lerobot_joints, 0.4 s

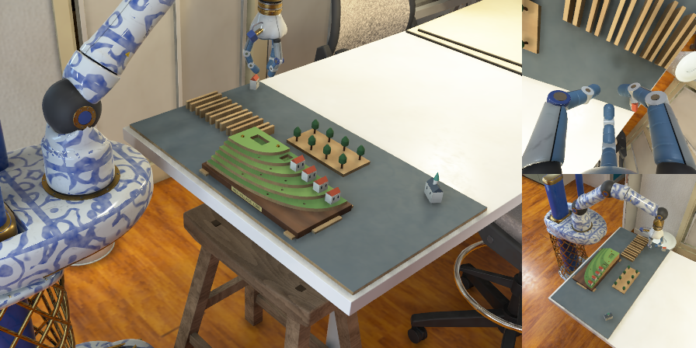R joints 1 42 12 68 -8 73 -72, 618 60 122, -2 0 -100, 12 99 0, 30, tips 0 -23 147, 20 12 147, -20 11 146. Torso joints 583. Base. Camera -448 -1133 864, 55 62 -55, 76 -65 4
{"j1.pos": 1.0, "j2.pos": 41.6, "j3.pos": 12.4, "j4.pos": 67.7, "j5.pos": -8.2, "j6.pos": 72.7, "j7.pos": -72.2, "grip.pos": 21, "thumb_x.pos": 0.0, "thumb_y.pos": -23.2, "thumb_z.pos": 146.6, "index_x.pos": 20.0, "index_y.pos": 11.9, "index_z.pos": 147.0, "middle_x.pos": -19.5, "middle_y.pos": 11.0, "middle_z.pos": 146.3, "t1.pos": 582.7, "forward.pos": 0.0, "left.pos": 0.0, "turn_left.pos": 0.0}

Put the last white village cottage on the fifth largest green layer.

{"j1.pos": -7.4, "j2.pos": 54.9, "j3.pos": 13.2, "j4.pos": 49.3, "j5.pos": -10.5, "j6.pos": 76.9, "j7.pos": -70.9, "grip.pos": 21, "thumb_x.pos": 0.0, "thumb_y.pos": -23.4, "thumb_z.pos": 146.6, "index_x.pos": 19.8, "index_y.pos": 12.0, "index_z.pos": 147.5, "middle_x.pos": -19.3, "middle_y.pos": 11.2, "middle_z.pos": 146.2, "t1.pos": 582.7, "forward.pos": 0.0, "left.pos": 0.0, "turn_left.pos": 0.0}
